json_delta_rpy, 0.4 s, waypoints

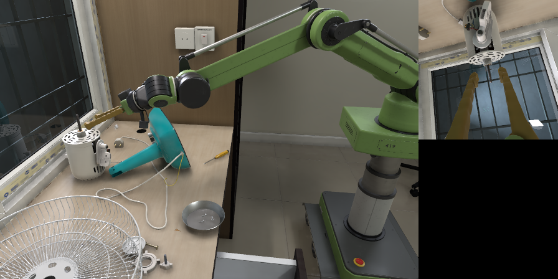R 424 -1136 215, -4 -90 -44, 100 -4 0, 50. Camera 1252 -644 606, -88 -12 -46, -13 99 0

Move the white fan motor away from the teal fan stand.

{"arm": {"position": {"x": -2.8, "y": -49.9, "z": -43.0}, "rotation": {"roll": -0.1, "pitch": 0.0, "yaw": 0.1}}}
